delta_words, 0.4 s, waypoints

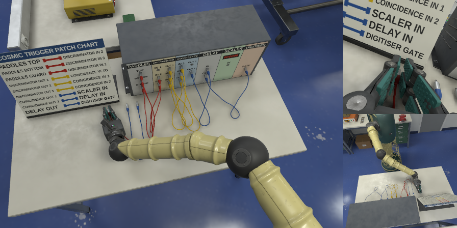R -263 960 469, -36 33 87, 92 1 39, 11. Camera 989, 2 90 44, 100 -2 0

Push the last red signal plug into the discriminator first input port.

R up 10 near 1 tipaway 0 close 10
